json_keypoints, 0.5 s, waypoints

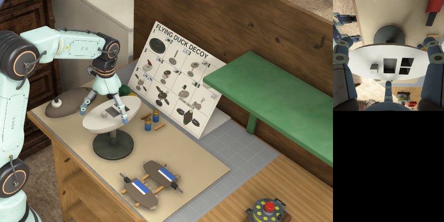R 382 36 178, 0 -4 -100, 88 -47 2, 142, tips 0 -87 143, 76 44 144, -76 44 143. Base. Camera -365 -949 1268, 54 52 -66, 72 -69 6
{"arm": {"points": [382.6, 41.0, 297.6, 310.8, 74.5, 176.4, 453.5, -2.4, 179.0], "thumb": [0.0, -87.4, 143.1], "index": [75.5, 43.7, 143.7], "middle": [-76.4, 44.1, 143.3]}, "base": [0.0, 0.0, 0.000]}

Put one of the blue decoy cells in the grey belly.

{"arm": {"points": [382.2, 41.9, 329.0, 310.5, 75.4, 207.8, 453.2, -1.5, 210.5], "index": [76.3, 44.2, 144.2], "middle": [-76.4, 44.4, 143.5]}, "base": [0.0, 0.2, 0.000]}
